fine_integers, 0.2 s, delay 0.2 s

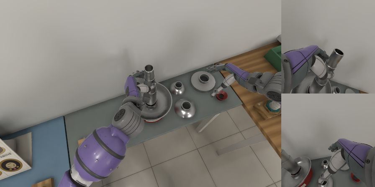R 670 -149 268, 14 63 -76, 98 -22 0, 96, tips 15 -12 123, 21 106 124, 4 106 125, -13 107 122. L 703 95 308, 46 -71 -53, -84 -54 -1, 36, tips 16 -22 124, 24 -72 125, 6 -73 125, -10 -43 56. Base. Camera 377 139 825, 47 -1 -88, -16 -98 -8
66956,-14884,26838,-20332,-16215,-7443,9600,1496,-1204,12306,2111,10565,12424,396,10633,12532,-1253,10668,12163,70269,9465,30768,21056,-11633,11808,3556,1557,-2198,12422,2368,-7211,12526,624,-7296,12464,-1000,-4319,5594,0,0,0

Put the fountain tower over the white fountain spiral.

66938,-14865,26809,-20331,-16213,-7437,9600,1492,-1200,12307,2113,10562,12425,393,10631,12533,-1256,10666,12164,70170,9527,28402,21137,-11638,11658,2057,1782,-4299,11911,2255,-6181,12319,605,-6291,12168,-999,-4327,5597,-3,1,0
